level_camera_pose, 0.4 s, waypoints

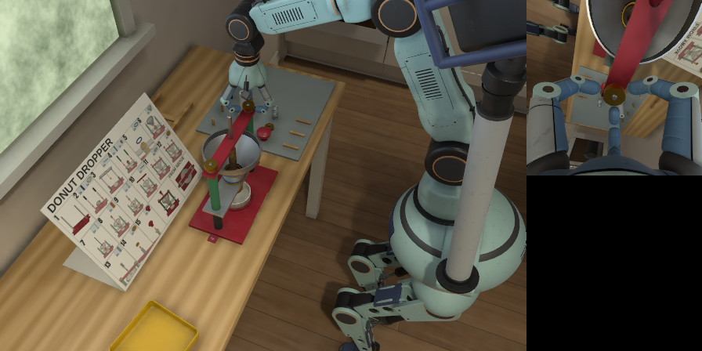R -39 870 959, 0 100 -1, -85 0 52, 44, tips 0 -30 133, 26 15 133, -26 15 133. Base. Camera 1120, 0 77 64, 100 0 0
R490718490500600499415500552044t500500500i500500500m500500500 B500500500

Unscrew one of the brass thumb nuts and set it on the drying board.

R490719490500600499414500552042t500502500i498499500m502499500
